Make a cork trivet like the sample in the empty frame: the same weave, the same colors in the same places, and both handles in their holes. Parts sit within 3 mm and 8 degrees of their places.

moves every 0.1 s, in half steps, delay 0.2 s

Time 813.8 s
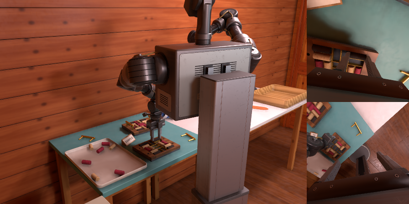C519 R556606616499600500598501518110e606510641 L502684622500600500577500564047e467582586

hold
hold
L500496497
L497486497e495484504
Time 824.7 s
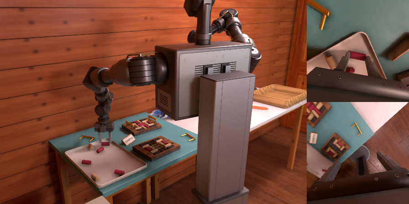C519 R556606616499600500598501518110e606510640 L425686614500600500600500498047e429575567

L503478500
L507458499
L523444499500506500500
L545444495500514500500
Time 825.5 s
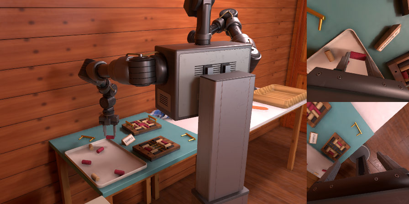C519 R556606616500600500598501518110e606510640 L439673613500600500598500481047e426564568

L635498488500558500500
L635500488500558500500
L634502487500556500500
L629506487499550498500
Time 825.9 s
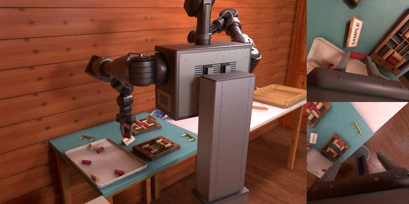C519 R556606616499600500598501518110e606510640 L465672611500600500584501445047e435562575

L613508490499538498500
L593512491500524500500
L562518493
L537524495
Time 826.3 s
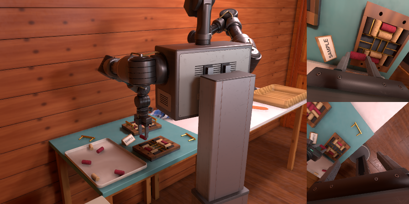C519 R556606616499600500598501518110e606510640 L488674609500600500566500425047e448564583

L514520499
L504514499500500500500
hold
hold
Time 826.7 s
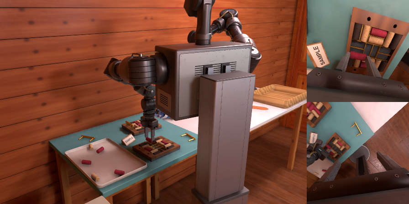C519 R556606616499600500598501518110e606510640 L493677608500600500565500424047e453568584

hold
hold
hold
L498508504
L498518507e496522493
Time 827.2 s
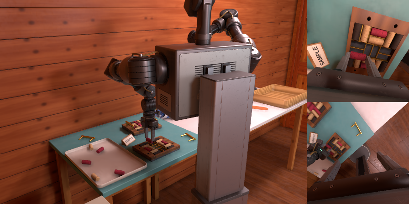C519 R556606616499600500598501518110e606510640 L493678608500600500565500424047e453568584

L498524507e497534490
L495524507e497532490
L497524503
L499524498
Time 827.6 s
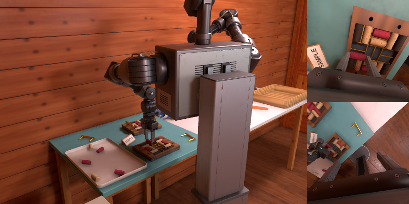C519 R556606616499600500598501518110e606510641 L492682610500600500565500424047e453573583

L500518500
L500516500
hold
hold
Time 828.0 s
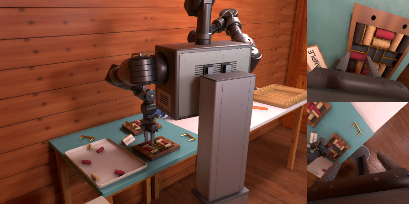C519 R556606616499600500598501518110e606510641 L492684610499600500565500424047e453576583

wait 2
L500506500
L500502500499500498510
L500500500499500498508
hold
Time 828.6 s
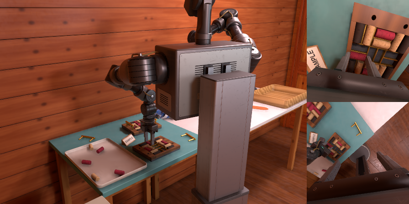C519 R556606616499600500598501518110e606510641 L492685610500600500565500424047e453576583

hold
L500496497
L497484497
L489474499
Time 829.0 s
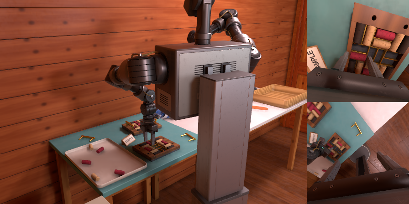C519 R556606616499600500598501518110e606510641 L492685610500600500565500424055e453576583

L467474498
L443482497500502500500
L411490495500506500500
L388494493500510500500e425488458
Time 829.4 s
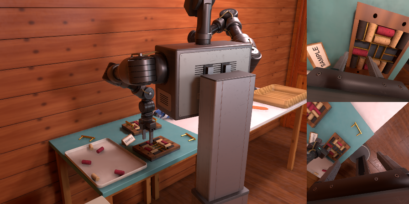C519 R556606616499600500598501518110e606510641 L486680609500600500565500424055e448572581

L369498491500514500500e415494446
L363500490502518499500
L362500492502518499500e425496440
L362498492500518500500e436496444
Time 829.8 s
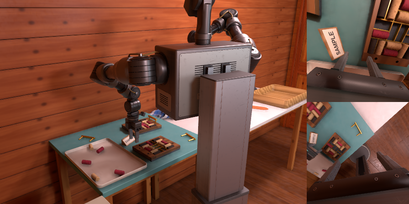C519 R556607616499600500598501518110e606510640 L462680608500600500557500418055e433570572

L360498490498518501500
L362498492500518500500
L363498493501516502500
L366500491501516502500
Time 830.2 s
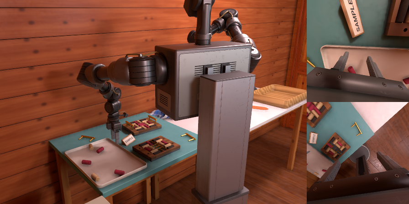C519 R556606616499600500598501518110e606510640 L435679606501600500547499412055e422568562

L378498493501512502500
L400500494500508500500e491514486
L429504496e498520491
L455508495
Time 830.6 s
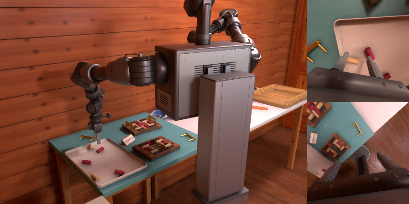C519 R556606616499600500598501518110e606510640 L413679605500600500540500408055e418568559

L479510499
L493508501
hold
hold
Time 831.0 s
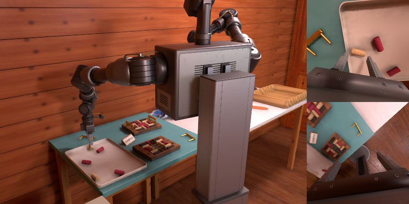C519 R556606616499600500598501518110e606510641 L405681604500600500539500408055e419572558

hold
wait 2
L502512499
L502524496500498500500
L502530496
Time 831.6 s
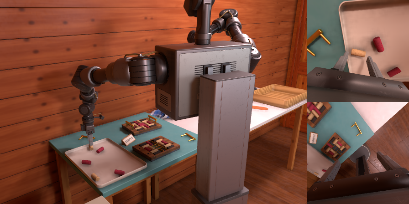C519 R556606616499600500598501518110e606510641 L405681604500600500539500408055e419572558

L502522499500500500460
L500514500500500500460
L500504500501500502460
L500500500501500502490
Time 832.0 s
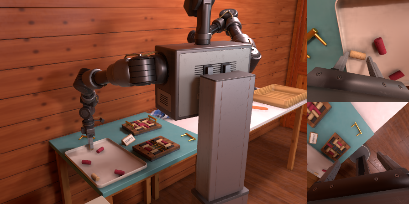C519 R556606616499600500598501518110e606510641 L405686604500600500539499408047e421576559

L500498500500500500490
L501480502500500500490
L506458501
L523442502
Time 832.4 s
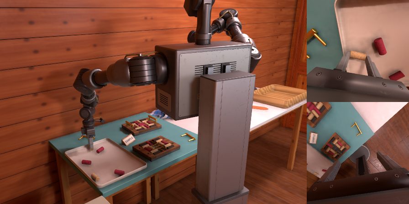C519 R556607616499600500598501518110e606510641 L405685604500600500540500408047e420575558

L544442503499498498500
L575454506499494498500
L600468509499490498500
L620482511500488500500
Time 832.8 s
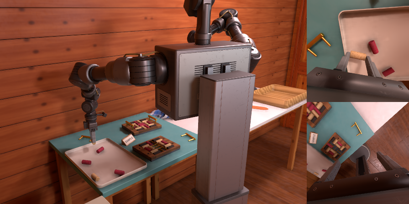C519 R556606616499600500598501518110e606510641 L413675605500600500541500409047e416566556

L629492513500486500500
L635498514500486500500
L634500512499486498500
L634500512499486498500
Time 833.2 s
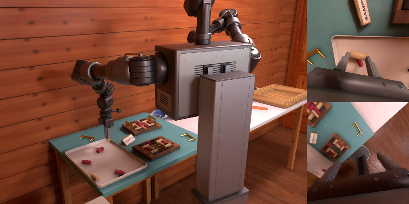C519 R556606616500600500598501518110e606510641 L438672607500600500549500413047e420566561

L634500512500484500500
L634500512500486500500
L634500512500486500500
L632502513500486500500
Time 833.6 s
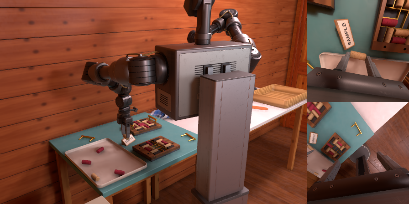C519 R556606616500600500598501518110e606510641 L464672609500600500558500418047e431570571

L627504513500488500500
L611508510499492498500
L593510509
L561518505500498500500
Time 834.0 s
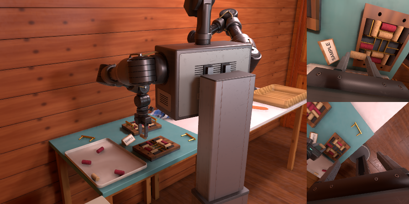C519 R556606616499600500598501518110e606510641 L489673612500600500564500423047e446574580

L535524502
L514522501
L503514500
L500506500
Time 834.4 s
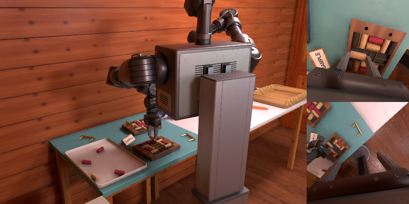C519 R556606616499600500598501518110e606510641 L497676613500600500565500424047e454577583

hold
hold
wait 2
L497506500500498500500
L494516502
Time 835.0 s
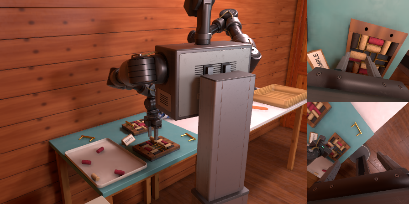C519 R556606616499600500598501518110e606510641 L498678613500600500565500424047e455579583

L494524505
L495524507
L497524503
L499522498
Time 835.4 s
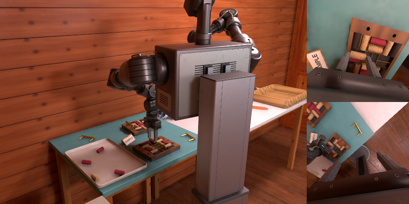C519 R556606616499600500598501518110e606510641 L497681613500600500565500424047e455581582

L500518500
L500516500
hold
hold
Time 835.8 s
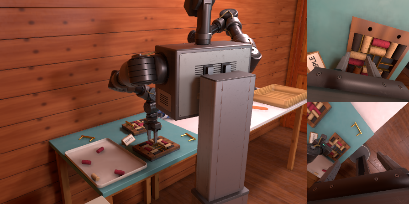C519 R556606616499600500598501518110e606510641 L497684613500600500565500424047e456582582

hold
hold
hold
L500506500
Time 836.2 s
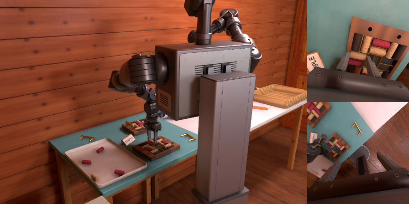C519 R556606616499600500598501518110e606510641 L497684613500600500565500424047e456582582

L500502500500500500510
L500500500500500500508
hold
hold
hold
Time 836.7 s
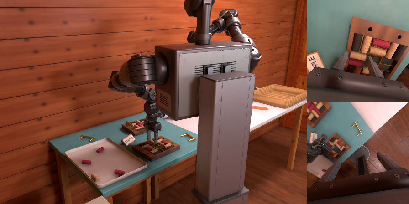C519 R556607617499600500598501518110e606510640 L497684614500600500565500424055e456582582

L500488500
L500480500500502500469
hold
L500494500
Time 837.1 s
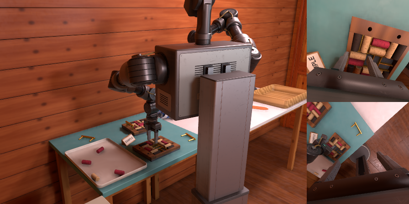C519 R556606616499600500598501518110e606510640 L497683613500600500565500424048e456581582

hold
L502500499
L502510499
L500522500
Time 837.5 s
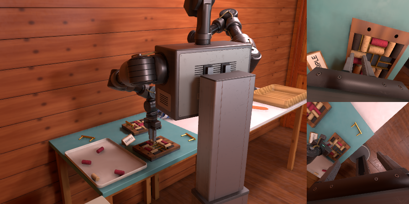C519 R556606616499600500598501518110e606510641 L497681614500600500565500424024e455581582

L500528500
L500528500
L500530500
hold
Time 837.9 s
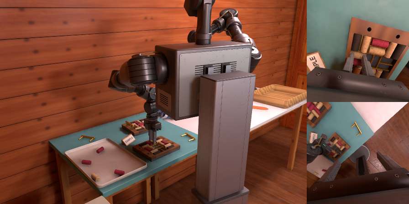C519 R556606616499600500598501518110e606510641 L497684613500600500565500424024e457582582

hold
L500510500
L499496498
L497482497
